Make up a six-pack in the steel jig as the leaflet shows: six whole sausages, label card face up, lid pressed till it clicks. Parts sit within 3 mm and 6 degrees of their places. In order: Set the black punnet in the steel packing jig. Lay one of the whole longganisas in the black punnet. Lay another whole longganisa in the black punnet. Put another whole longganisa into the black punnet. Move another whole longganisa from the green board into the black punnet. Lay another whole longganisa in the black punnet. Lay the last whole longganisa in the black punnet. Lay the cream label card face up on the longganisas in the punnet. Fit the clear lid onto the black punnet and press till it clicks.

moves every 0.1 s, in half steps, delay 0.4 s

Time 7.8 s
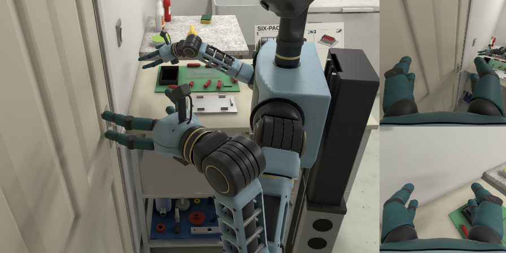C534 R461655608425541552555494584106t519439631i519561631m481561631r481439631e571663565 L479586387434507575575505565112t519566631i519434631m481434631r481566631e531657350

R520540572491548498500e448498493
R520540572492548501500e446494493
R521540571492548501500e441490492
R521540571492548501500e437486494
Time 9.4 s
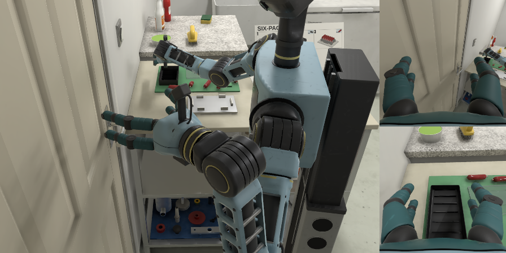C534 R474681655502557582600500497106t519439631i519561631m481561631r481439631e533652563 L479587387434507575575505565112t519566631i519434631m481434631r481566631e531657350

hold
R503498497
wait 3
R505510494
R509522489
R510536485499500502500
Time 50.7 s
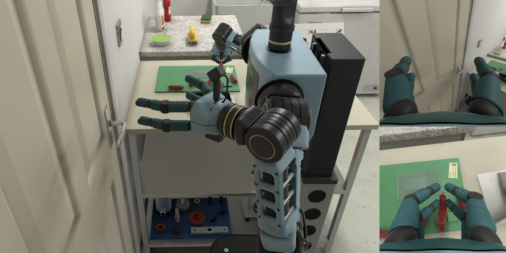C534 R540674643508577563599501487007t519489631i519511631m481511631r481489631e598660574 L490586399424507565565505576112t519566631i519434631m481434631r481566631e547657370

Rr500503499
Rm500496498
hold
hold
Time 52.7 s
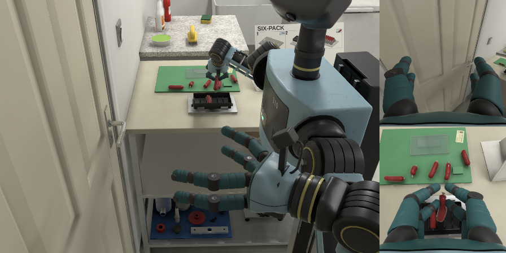C534 R529674594501577564600500499007t519489631i519511631m481511631r481488631e594660533 L509587346417507555555505583112t519566631i519434631m481434631r481566631e569657325

Rr500505498
Rm500497498
hold
hold
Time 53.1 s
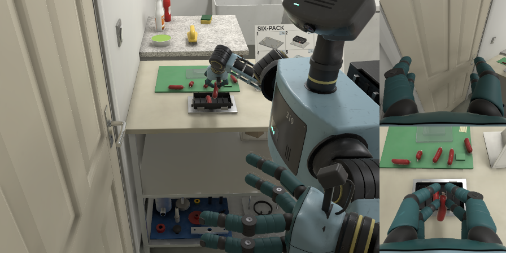C534 R528673583499577564600500501007t519489631i519511631m481511631r481489631e594660525 L515587335415507553553505585112t519566631i519434631m481434631r481566631e574657316

hold
Rm500496499
Rr500504498
hold
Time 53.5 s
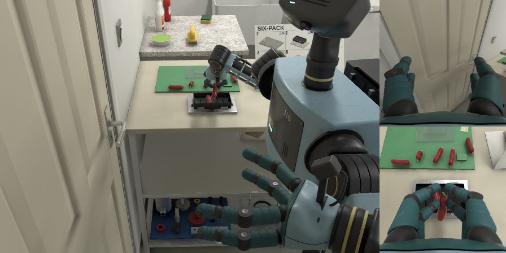C534 R527674585499577563600500501007t519489631i519511631m481512631r481489631e594660525 L514586337415507553553505584112t519566631i519434631m481434631r481566631e574657316

hold
hold
Rm500495499
Rr500503499
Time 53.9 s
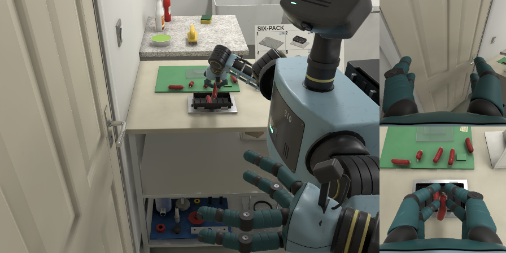C534 R528674585499577563600500501007t519489631i519511631m481512631r481489631e594660525 L514586337415507553553505584112t519566631i519434631m481434631r481566631e574657316

hold
hold
hold
hold
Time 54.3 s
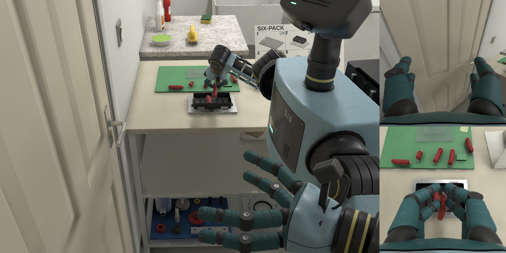C534 R528674584499577563600500501007t519489631i519511631m481512631r481489631e594660525 L514586337415507553553505585112t519566631i519434631m481434631r481566631e574657316

hold
hold
Rr500503499
hold
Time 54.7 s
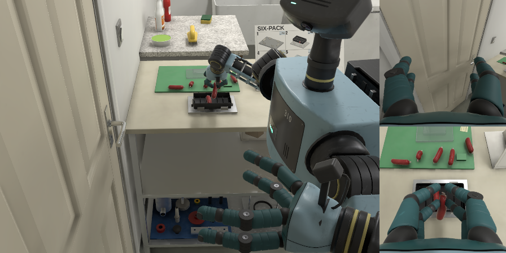C534 R528674585499577563600500501007t519489631i519511631m481511631r481489631e594660525 L514586337415507553553505585112t519566631i519434631m481434631r481566631e574657316

hold
hold
Rm500496498
hold
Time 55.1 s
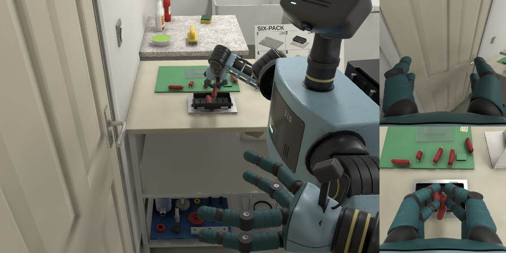C534 R528674585499577563600500501007t519489631i519511631m481511631r481489631e594660525 L514586337415507553553505585112t519566631i519434631m481434631r481566631e574657316

hold
hold
R500504506497496500500
R500510513493492499500
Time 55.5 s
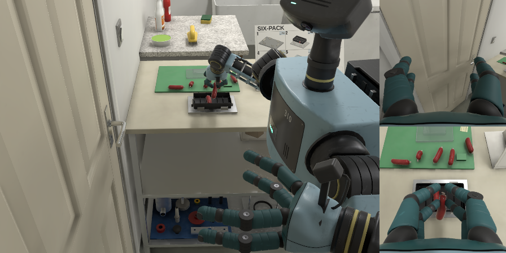C534 R528674585499577563600500501007t519489631i519511631m481511631r481489631e594660525 L514586337415507553553505585112t519566631i519434631m481434631r481566631e574657316

R501522527489486498500
R500532537483480498500
R500540543479476497500
R500544540479476497500r500504498
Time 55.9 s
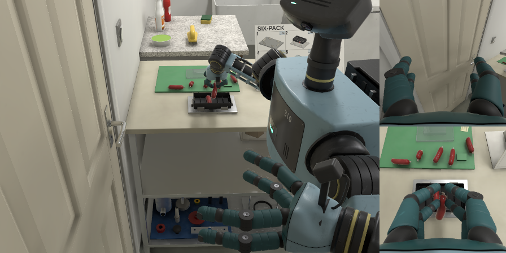C534 R528675585498578563600500503007t519489631i519511631m481511631r481488631e594660525 L514586337415507553553505585112t519566631i519434631m481434631r481566631e574657316

R499542526484482497500e502494507
R501540508490488499500e507498498
R501534493
R502528486
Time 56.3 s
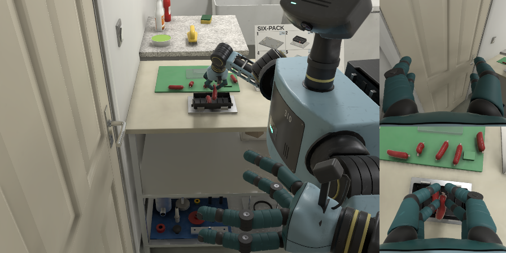C534 R527681592492585552599499516007t519489631i519511631m481511631r481488631e594659526 L514586337415507553553505584112t519566631i519434631m481434631r481566631e574657316

R502522486
R502516491t500494500i500506500m500503499r500498499
R500510497t500492500i500508500m500507499r500494499
Rm500507499r500493499
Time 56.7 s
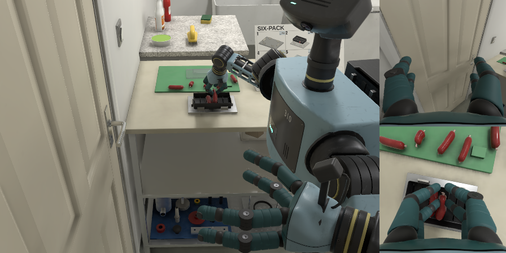C534 R527687592490587548598500521007t519489631i519511631m481511631r481489631e594659526 L514586337415507553553505584112t519566631i519434631m481434631r481566631e574657316

R500502500m500506499r500494499
Rm500504500r500496500
Rm500502501r500498501
Rm500500501
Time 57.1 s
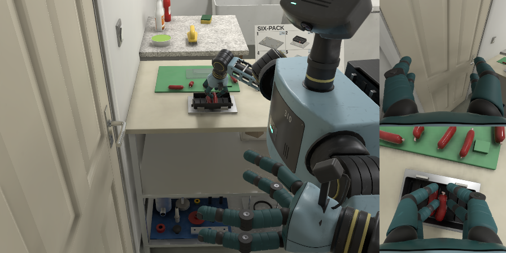C534 R527690591490587548598500521019t519482631i519517631m481517630r481484630e595660524 L514586337415507553553505585112t519566631i519434631m481434631r481566631e574657316

hold
hold
R501490498
R500480500
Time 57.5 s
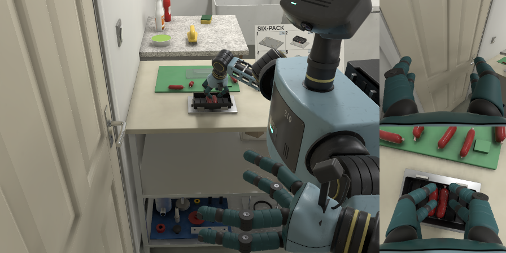C534 R527690591490587548598500521022t519481631i519519631m481520631r481480631e595660524 L514586337415507553553505585112t519566631i519434631m481434631r481566631e574657316

R500462503
R498448509500504500500t500495500i500505500m500504500r500496500
R498442524503510500500e481484531
R495448540503518500500m500504500e471480541
R492460562506528500500e460480547
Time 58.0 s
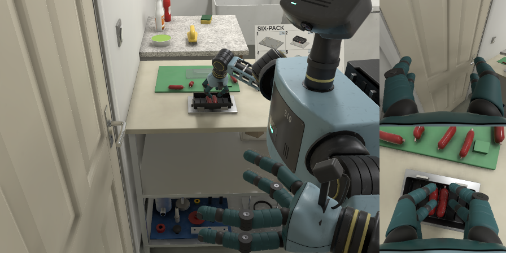C534 R527689591490587548598500521022t519481631i519519631m481520631r481480631e595660524 L514586337415507553553505585112t519566631i519434631m481434631r481566631e574657316

R489472577507534501500e449480551
R488484587508540499500e441478550
R489494593510542501500e438476547
R488504595510542501500e434474543
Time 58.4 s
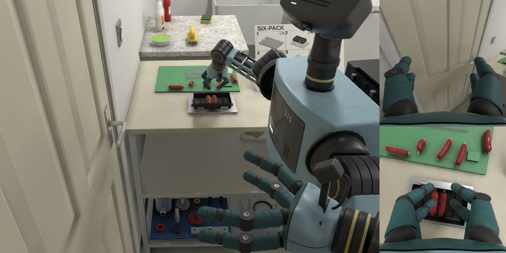C534 R527679596493587549599500514031t519476631i519524631m481523631r481476631e590657531 L514586337415507553553505584112t519566631i519434631m481434631r481566631e574657316

R488514595510542501500e431470541
R488522595510542498500e426464540
R489528590510540498500
R492524574510532498500
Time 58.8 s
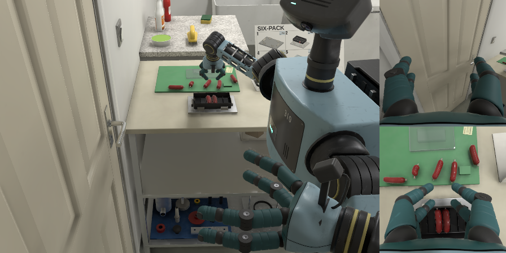C534 R526677611505585553600500491032t519476631i519524631m481524631r481476631e580653540 L514586337415507553553505584112t519566631i519434631m481434631r481566631e574657316

R496518554507524498500
R498510530506514500500
hold
hold
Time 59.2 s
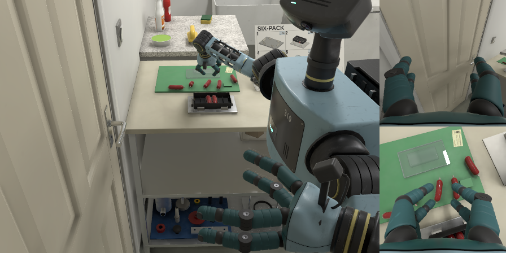C534 R524681627520583553594499466032t519476631i519524631m481524631r481476631e566646547 L514586337415507553553505584112t519566631i519434631m481434631r481566631e574657316

hold
R503510503
R506522508
R510540513500498500500
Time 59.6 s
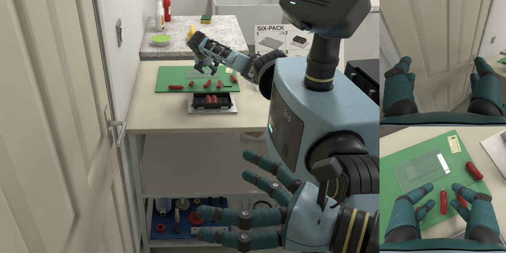C534 R523683633525581553591500458032t519476631i519524631m481524631r481476631e562644548 L514586337415507553553505584112t519566631i519434631m481434631r481566631e574657316

R513550516
R510554513
R506548508
R503534503
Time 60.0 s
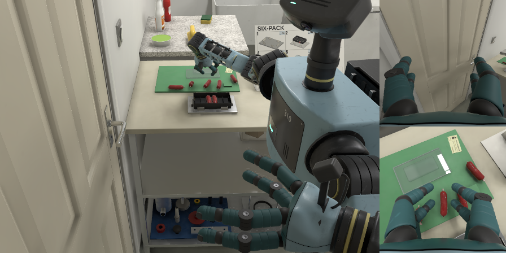C534 R524684633524581554591500459032t519476631i519524631m481524631r481476631e562645548 L514586337415507553553505584112t519566631i519434631m481434631r481566631e574657316

R503522500
hold
hold
hold
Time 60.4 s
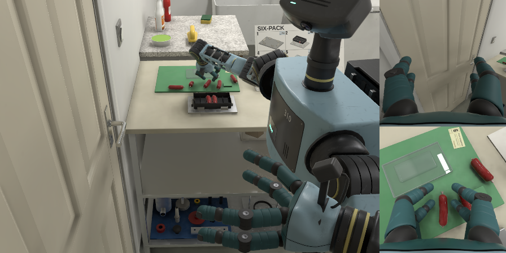C534 R525693636524581554591499459032t519476631i519524631m481524631r481476631e560646547 L514586337415507553553505584112t519566631i519434631m481434631r481566631e574657316

Rt500506500i500494500m500494500r500506500
Rt500512500i500488500m500488500r500512500
Rt500512500i500488500m500488500
Rt500503499i500495499m500496499r500504499
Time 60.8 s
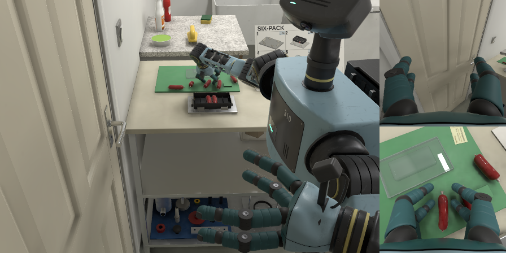C534 R525696636524581554591500459032t519476631i519524631m481524631r481476631e560647547 L514586337415507553553505584112t519566631i519434631m481434631r481566631e574657316

Rt500506498i500490497m500490497r500510497
Rt500502499i500498499m500497499r500502499
Rt500506499i500494498m500492498r500507498
Rt500506498i500492497m500490496r500510496
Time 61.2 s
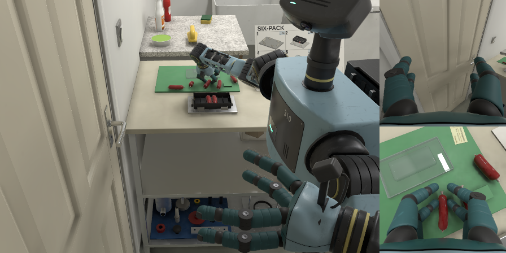C534 R525696636524581554591500459011t519487631i519514631m481515631r481485631e560647547 L514586337415507553553505584112t519566631i519434631m481434631r481566631e574657316

Rt500507497i500490496m500488495r500512495
Rt500498501i500502501m500499500r500501500
Rt500500501i500499500m500496499r500503499
Rt500497502i500502502m500500501r500499501
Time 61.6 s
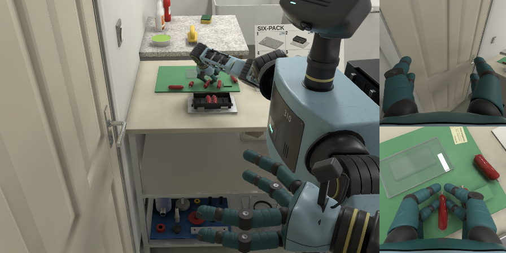C534 R525696636524581554591500459000t519491629i519508629m481511630r481488630e560647547 L514586337415507553553505585112t519566631i519434631m481434631r481566631e574657316

Rt500502499i500496499m500494498r500506498
Rt500497501i500504502m500500501r500501501
hold
Ri500505502
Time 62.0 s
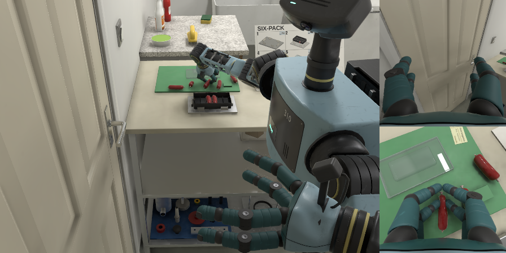C534 R525696636524581554591500459000t519491630i519507629m481511630r481488630e560647547 L514586337415507553553505584112t519566631i519434631m481434631r481566631e574657316

hold
hold
R500490500m500497499r500504499
R501478498e509492505
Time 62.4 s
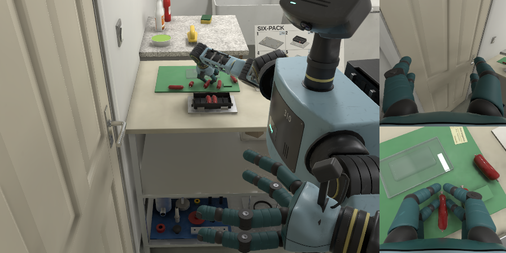C534 R525696636524581554591500459005t519489631i519510631m481513632r481486632e560647547 L514586337415507553553505585112t519566631i519434631m481434631r481566631e574657316

R504456498502498501500m500496498r500504499e518488507
R508438494r500504499
R521428484503494500500m500496498r500504499
R535426472504492498500r500505498
R553432456505488497500m500496499
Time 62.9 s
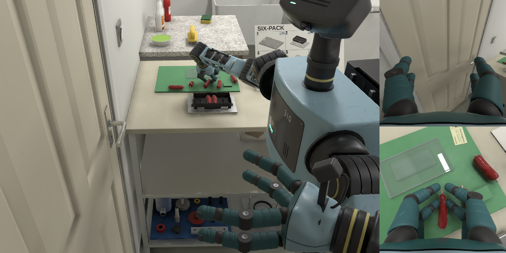C534 R525695636524581554591500459006t519489631i519511631m481513632r481487632e560646547 L514586337415507553553505585112t519566631i519434631m481434631r481566631e574657316

R566438441508484497500
R568446421510480495500e607534449
R558452405512476495500e606532441
R533464391512476495500
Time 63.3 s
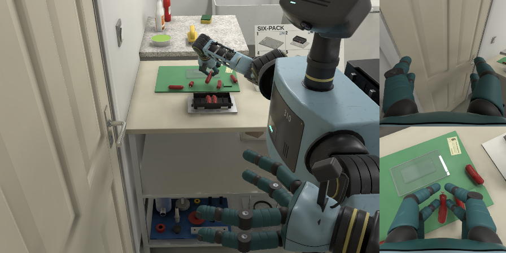C534 R528684634522580556593501462006t519489631i519511631m481512631r481488632e567646547 L513586337415507553553505585112t519566631i519434631m481434631r481566631e574657316

R504476385511476496500m500495498e556544435
R473490384511478496500e528542442
R448500385508480497500e512534458
R433508387507482498500e495532466
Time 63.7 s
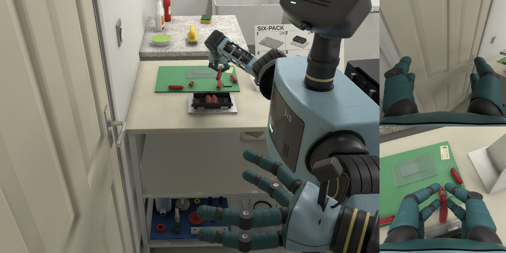C534 R538674621516576563596501474006t519489631i519511631m481512631r481489631e584652539 L514586337415507553553505585112t519566631i519434631m481434631r481566631e574657316

R426512392506484500500e478540471
R424516398506484500500e459552462
R425516407506486500500r500504498e446560456
R437512425504488501500e445554453
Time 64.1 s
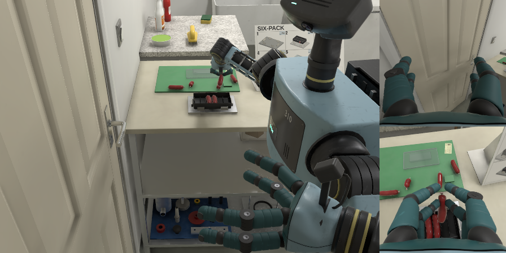C534 R533670599508570571599500489006t519489631i519511631m481511631r481489631e592660527 L514586337415507553553505585112t519566631i519434631m481434631r481566631e574657316

R455508448e456542459
R477504472e472524474
R491502489500498500500e486512488
hold
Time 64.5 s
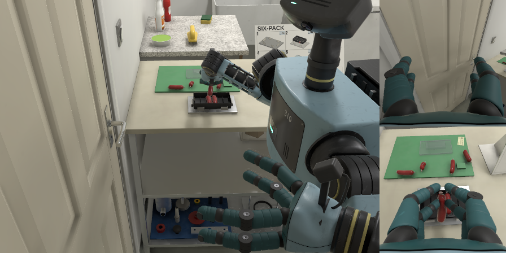C534 R522672584502567574600500497006t519489631i519511631m481511631r481489631e587667522 L514586337415507553553505585112t519566631i519434631m481434631r481566631e574657316

hold
hold
hold
Rr500504499
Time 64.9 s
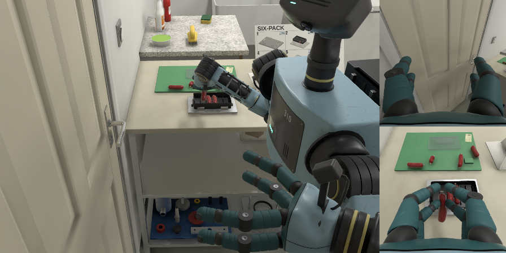C534 R516673578500566575600500500006t519489631i519511631m481511631r481489631e581672517 L514587337415507553553505585112t519566631i519434631m481434631r481566631e574657316

hold
R502502501
hold
hold
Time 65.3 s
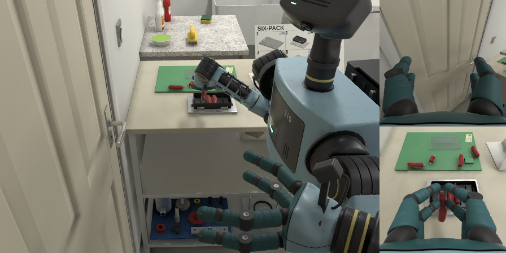C534 R516673578500566575600500501006t519489631i519511631m481511631r481489631e580672517 L514587337415507553553505585112t519566631i519434631m481434631r481566631e574657316

hold
Rm500495499
Rr500503499
hold
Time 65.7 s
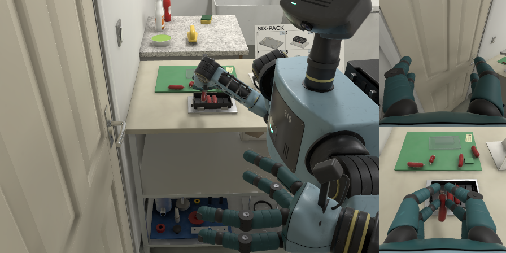C534 R516674578500566575600500500006t519489631i519511631m481511631r481489631e581672517 L514587337415507553553505585112t519566631i519434631m481434631r481566631e574657316

hold
hold
Rm500496498r500504499
R502500504497500500500
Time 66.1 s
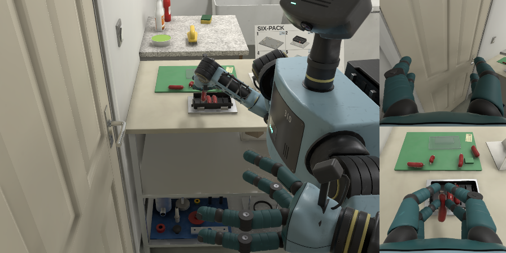C534 R516674578500566575600500500006t519489631i519511631m481511631r481489631e581672517 L514587337415507553553505585112t519566631i519434631m481434631r481566631e574657316

R501504511494498500500
R499512526490496499500
R499524544483494498500
R499532560477492499500e483494520
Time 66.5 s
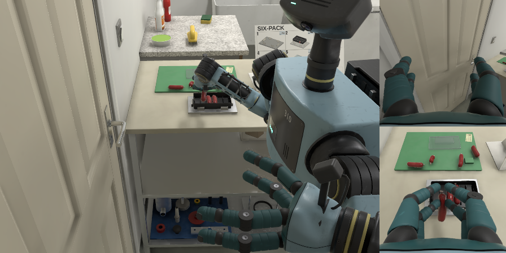C534 R516674578500566575600500501006t519489631i519511631m481511631r481488631e580672517 L514587337415507553553505585112t519566631i519434631m481434631r481566631e574657316

R500538568474490499500r500505498e481490526
R499540560476490500500e482490524
R500542540482492500500m500497498
R501538517489496501500
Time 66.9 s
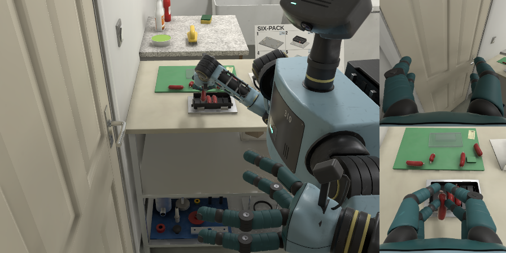C534 R515677583498572570600500503006t519489631i519511631m481511631r481488632e578672519 L514587337415507553553505584112t519566631i519434631m481434631r481566631e574657316

R503534497
R500530487
R500524487m500496499
R501518493t500492500i500509500m500505499r500495498
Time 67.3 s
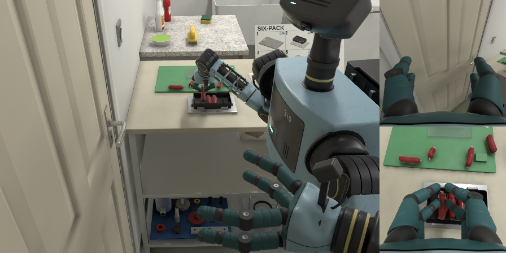C534 R515683592495580560600500507006t519489631i519511631m481511631r481489631e576671522 L514586337415507553553505584112t519566631i519434631m481434631r481566631e574657316

Rm500507499r500494498
Ri500507500m500507499r500493498
Rm500505500r500495499
Rr500497501
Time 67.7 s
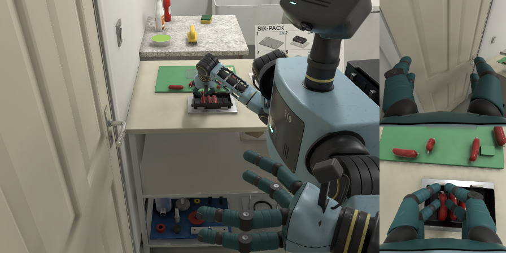C534 R515689590495581558600500508007t519488631i519511631m481512631r481489631e577672519 L514587337415507553553505585112t519566631i519434631m481434631r481566631e574657316

Rm500501501
hold
Rr500500501
hold
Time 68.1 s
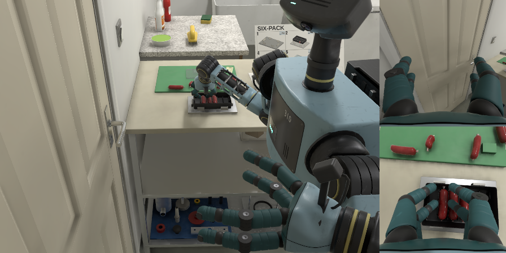C534 R515690590495581558600500508022t519481631i519519631m481519630r481482629e577673518 L514586337415507553553505585112t519566631i519434631m481434631r481566631e574657316

hold
R502490501
R502478501
R503458505498500499500e495488522
R508442512498502499500t500499500i500502500m500501500r500499500
R518440534496506499500
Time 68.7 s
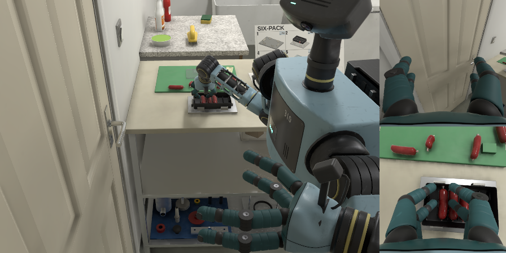C534 R515690590495581558600500508022t519481631i519519631m481520631r481480631e577673519 L514587337415507553553505585112t519566631i519434631m481434631r481566631e574657316

R529446559494510500500i500501500
R542462586492516501500
R551478604490518499500e479466553
R556496613490520499500e480460554
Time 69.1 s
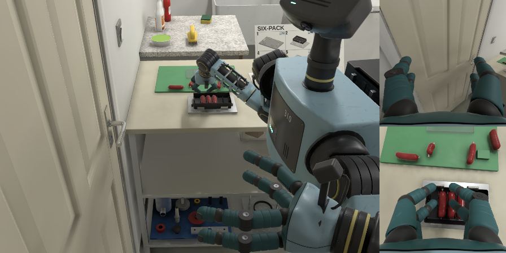C534 R516681592496582557600500507024t519480631i519520631m481520631r481480631e575670523 L514587337415507553553505585112t519566631i519434631m481434631r481566631e574657316

R559508616490520499500e480458551
R559520616490522499500e478456547
R557528609492520501500
R547530590493518502500
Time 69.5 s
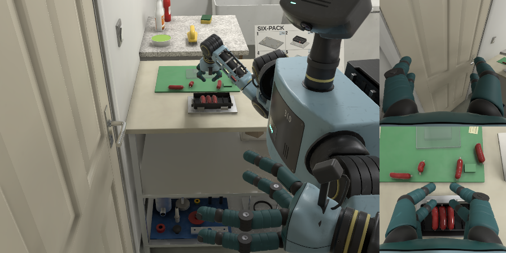C534 R525677609501585552600500497025t519480631i519521631m481521631r481480631e571665531 L514587337415507553553505584112t519566631i519434631m481434631r481566631e574657316

R535524567496512502500
R523514538
R513506516501504498500
hold
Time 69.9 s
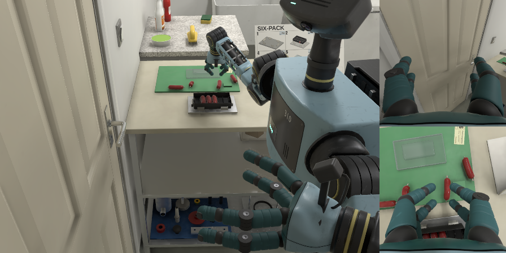C534 R533680625506589546599500487025t519480631i519521631m481521631r481480631e568659538 L514586337415507553553505584112t519566631i519434631m481434631r481566631e574657316

hold
hold
R500514506500498500500
R499528510500494500500
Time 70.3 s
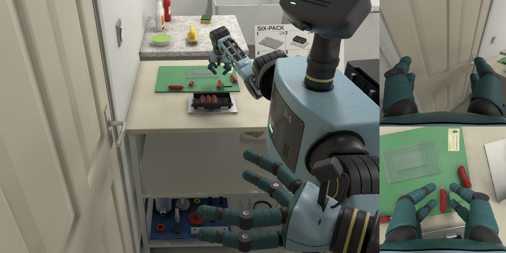C534 R537683632508589544598500482025t519480631i519521631m481521631r481480631e565655542 L514586337415507553553505584112t519566631i519434631m481434631r481566631e574657316

R500544513500492500500
R501552511502492501500
R499548507502492501500
R497538503502490501500
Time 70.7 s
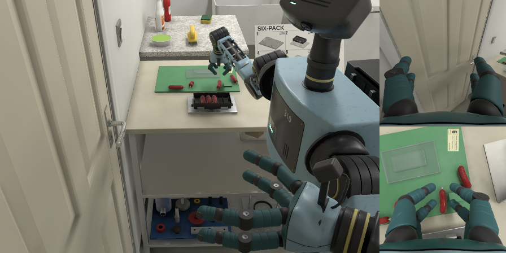C534 R537685633508589544599500483025t519480631i519521631m481521631r481480631e565655542 L514586337415507553553505584112t519566631i519434631m481434631r481566631e574657316

R494524500500484500500
R490514499500476500500
R490508499500474500500
R490508499502478501500
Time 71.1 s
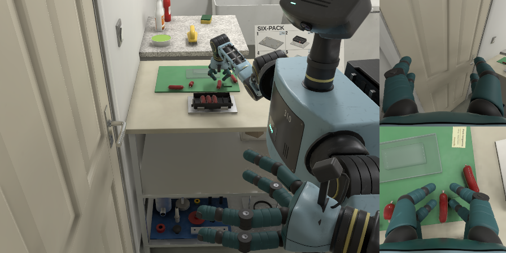C534 R537693635506589545599500487025t519480631i519521631m481521631r481480631e565656541 L514586337415507553553505584112t519566631i519434631m481434631r481566631e574657316

R493508499502484501500e511498499
R496506499500490500500e508498499
R498504499500494500500
hold
